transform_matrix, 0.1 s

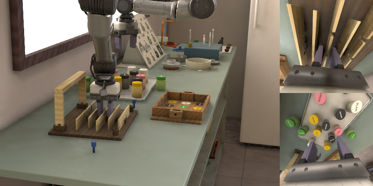R 280 -160 199, 0 0 -100, -47 -88 0, 59. L 87 266 43, 0 0 -100, 93 37 0, 22. Base. Camera -807 1523 539, 50 -83 -27, -85 -52 2
right matrix: 0.883 -0.470 0.002 0.280 -0.470 -0.883 -0.005 -0.160 0.004 0.003 -1.000 0.199; gripper: 0.059
left matrix: -0.372 0.928 -0.001 0.087 0.928 0.372 -0.005 0.266 -0.004 -0.003 -1.000 0.043; gripper: 0.022
base: 0.000 0.000 0.000

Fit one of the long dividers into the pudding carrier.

right matrix: 0.883 -0.470 0.002 0.280 -0.470 -0.883 -0.004 -0.160 0.004 0.003 -1.000 0.198
left matrix: -0.372 0.928 -0.001 0.087 0.928 0.372 -0.004 0.266 -0.003 -0.002 -1.000 0.041
